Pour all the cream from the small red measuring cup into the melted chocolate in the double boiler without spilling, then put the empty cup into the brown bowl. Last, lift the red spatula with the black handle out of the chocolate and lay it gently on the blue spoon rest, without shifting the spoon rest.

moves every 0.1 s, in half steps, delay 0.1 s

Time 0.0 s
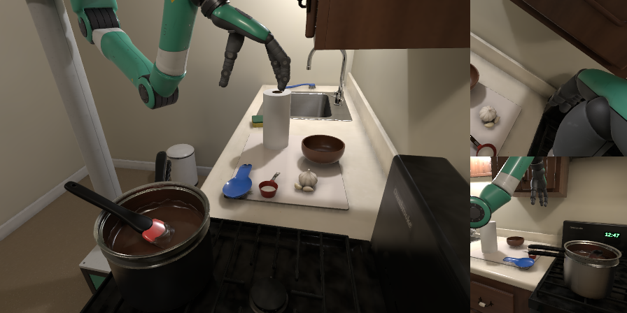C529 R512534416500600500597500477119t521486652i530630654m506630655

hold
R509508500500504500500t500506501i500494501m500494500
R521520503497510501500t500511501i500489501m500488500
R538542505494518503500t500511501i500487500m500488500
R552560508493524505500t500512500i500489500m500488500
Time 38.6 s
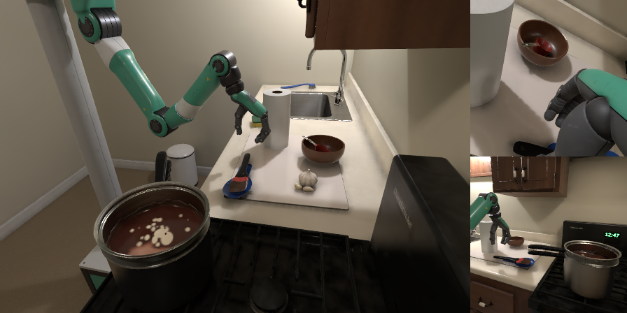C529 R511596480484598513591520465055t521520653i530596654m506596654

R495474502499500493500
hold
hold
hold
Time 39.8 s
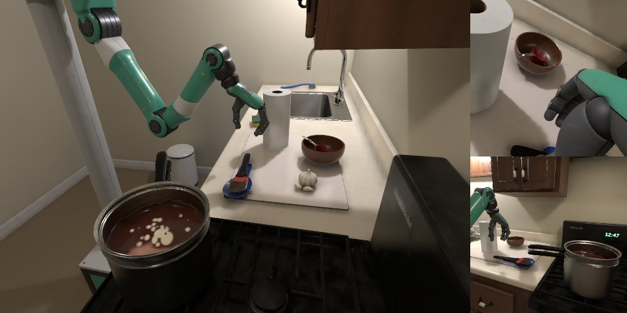C529 R510591481488599513592515465056t521520653i530596654m506596654

hold
hold
hold
hold
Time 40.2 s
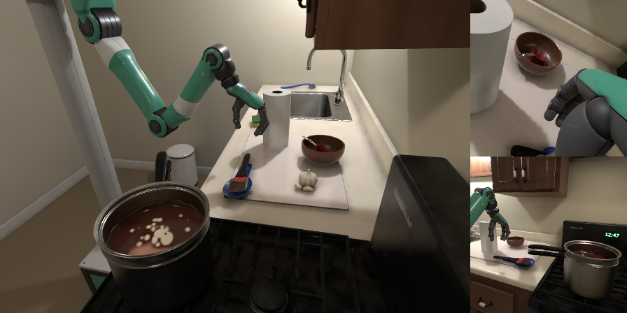C529 R510591481488599513592515465056t521520653i530596654m506596654

hold
hold
hold
hold
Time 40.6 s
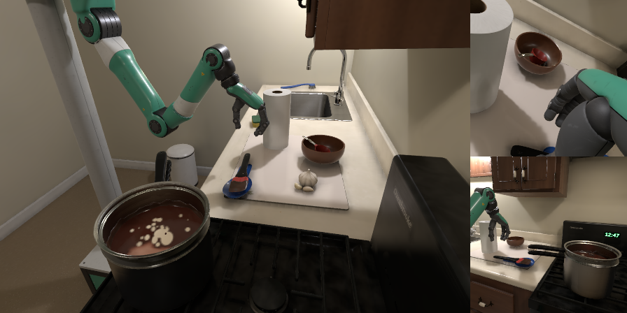C529 R510591481488599513592515465056t521520653i530596654m506596654

done
